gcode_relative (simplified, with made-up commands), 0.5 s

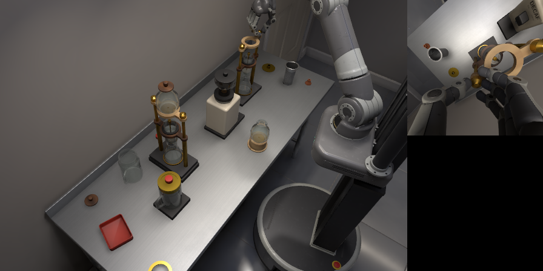R 570 -432 1156, 0 0 -100, 77 64 0, 19, tips 0 -19 175, 30 14 176, 0 23 178, -30 14 176. Base. Camera 238 1011 2064, 26 -59 -77, -91 -41 1

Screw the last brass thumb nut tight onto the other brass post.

G91 G1 X0.0 Y1.6 Z0.2 A-0.2 B0.2 C-56.9 S4.6
M100 (thumb) 0.0 -2.7 1.4
M100 (index) 0.0 0.4 -0.1
M100 (ring) 0.0 0.4 1.0
